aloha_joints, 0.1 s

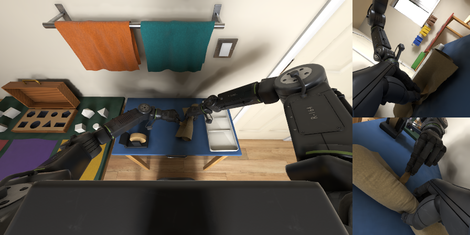R joints 89 27 -139 86 -19 10 100, 493 -88 814, 0 0 -100, 27 96 0, 9, tips 13 27 104, 20 49 105, 5 48 105, -8 36 47, -18 35 43. L joints 37 29 -63 76 128 -47 -108, 465 -12 842, 13 -60 -79, 19 80 -57, 0, tips 13 -32 106, 20 -40 105, 5 -38 106, -8 -35 48, -19 -34 44. Torso joints 781. Base. Head 0 58. Camera 123 0 1437, 53 0 -85, 0 -100 0
[0.639, 0.504, -1.107, 1.319, 2.228, -0.826, -1.882, 0.00, 0.013, -0.032, 0.106, 0.020, -0.040, 0.105, 0.005, -0.038, 0.106, -0.008, -0.035, 0.048, -0.019, -0.034, 0.044, 1.547, 0.465, -2.430, 1.498, -0.340, 0.182, 1.739, 0.12, 0.013, 0.027, 0.104, 0.020, 0.049, 0.105, 0.005, 0.048, 0.105, -0.008, 0.036, 0.047, -0.018, 0.035, 0.043, 0.781, 0.000, 0.000, 0.000, 0.002, 1.013]

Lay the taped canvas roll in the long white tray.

[0.656, 0.515, -1.132, 1.330, 2.250, -0.812, -1.883, 0.00, 0.014, -0.045, 0.102, 0.019, -0.036, 0.103, 0.004, -0.034, 0.103, -0.008, -0.035, 0.048, -0.018, -0.034, 0.044, 1.565, 0.467, -2.438, 1.513, -0.337, 0.181, 1.746, 0.00, 0.014, 0.039, 0.100, 0.018, 0.042, 0.103, 0.005, 0.043, 0.102, -0.008, 0.036, 0.047, -0.018, 0.034, 0.043, 0.783, 0.000, 0.000, 0.000, 0.003, 1.012]
